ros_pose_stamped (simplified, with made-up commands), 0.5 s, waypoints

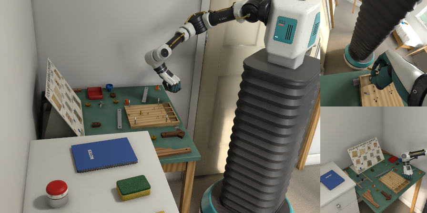R 209 -474 93, -8 -3 -100, -30 96 0, 0, tips 18 37 106, 19 53 108, 6 43 68, -10 41 61, -21 40 55. Base. Camera 1648 499 978, -71 -51 -49, -61 79 6
pose: {position: {x: 0.2088, y: -0.4739, z: 0.0934}, orientation: {x: 0.150, y: -0.988, z: 0.009, w: 0.044}}
gripper: {position: 0.0000}
thumb: {thumb_x: 0.0177, thumb_y: 0.0366, thumb_z: 0.1060}
index: {index_x: 0.0190, index_y: 0.0527, index_z: 0.1078}
middle: {middle_x: 0.0065, middle_y: 0.0434, middle_z: 0.0685}
ring: {ring_x: -0.0098, ring_y: 0.0409, ring_z: 0.0608}
little: {little_x: -0.0213, little_y: 0.0405, little_z: 0.0551}
base: {forward: 0.0000, left: 0.0000, turn_left: 0.000}

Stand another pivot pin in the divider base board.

pose: {position: {x: 0.3307, y: -0.4540, z: 0.0913}, orientation: {x: -0.041, y: -0.963, z: 0.015, w: -0.265}}
thumb: {thumb_x: 0.0178, thumb_y: 0.0377, thumb_z: 0.1054}
index: {index_x: 0.0192, index_y: 0.0512, index_z: 0.1072}
middle: {middle_x: 0.0064, middle_y: 0.0434, middle_z: 0.0688}
ring: {ring_x: -0.0099, ring_y: 0.0410, ring_z: 0.0606}
little: {little_x: -0.0205, little_y: 0.0402, little_z: 0.0554}
